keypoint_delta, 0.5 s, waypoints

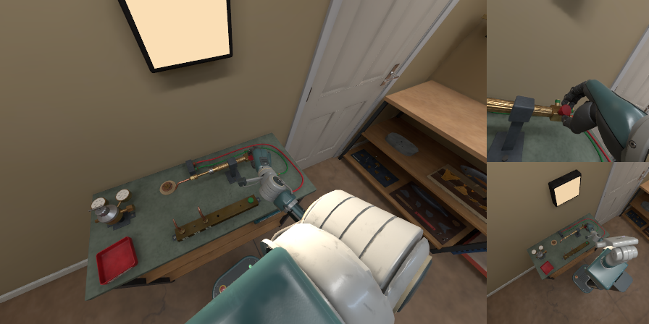R 36 593 438, -26 78 57, 3 -58 81, 16, tips 10 32 123, 24 62 125, 6 62 125, -10 40 61, -21 40 55. Base. Head -35 55. Camera 751, 0 82 57, 100 0 0

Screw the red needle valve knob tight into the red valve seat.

R501500501502492512502509488t510517495i497491497m500493498r499502495l500501496 B500500500
